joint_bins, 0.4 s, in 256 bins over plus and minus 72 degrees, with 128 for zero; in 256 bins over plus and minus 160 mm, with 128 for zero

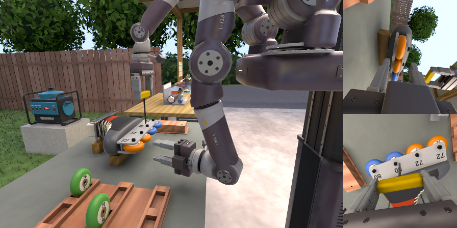R joints -19 37 26 75 1 42 26, 495 -35 246, -1 1 -100, 13 99 1, 84. L joints 4 76 84 40 -24 -108 82, 394 126 90, 95 -32 0, 0 0 100, 42. Torso joints 878. Base. Camera 226 653 353, 22 -94 -25, -98 -22 -2

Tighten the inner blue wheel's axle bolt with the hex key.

130 126 130 131 127 124 127 200 128 128 128 128 128 128 128 114 128 128 128 128
